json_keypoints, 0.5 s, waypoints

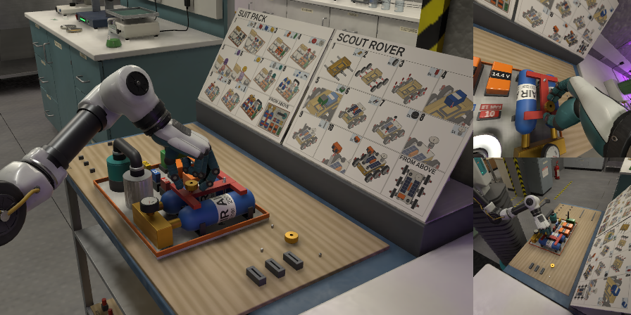R 475 -357 81, 0 0 -100, 51 -86 0, 29, tips 15 24 124, 23 68 125, 6 69 125, -10 42 60, -22 39 55. Base. Camera -265 -834 535, 81 41 -42, 45 -89 0
{"arm": {"points": [475.3, -357.2, 201.2, 462.6, -336.1, 81.2, 487.6, -378.1, 81.2], "thumb": [14.7, 24.5, 123.9], "index": [23.3, 68.0, 124.9], "middle": [6.4, 68.8, 125.2], "ring": [-10.1, 42.2, 60.2], "little": [-21.6, 39.4, 54.7]}, "base": [0.0, 0.0, 0.000]}

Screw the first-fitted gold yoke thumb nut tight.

{"arm": {"points": [475.4, -357.4, 200.8, 450.2, -356.4, 80.9, 499.7, -358.0, 80.7], "thumb": [14.8, 23.8, 124.0], "index": [23.3, 68.2, 124.9], "middle": [6.5, 68.5, 125.1], "ring": [-10.0, 40.3, 66.1], "little": [-21.7, 39.4, 57.3]}, "base": [-0.2, -0.1, 0.000]}
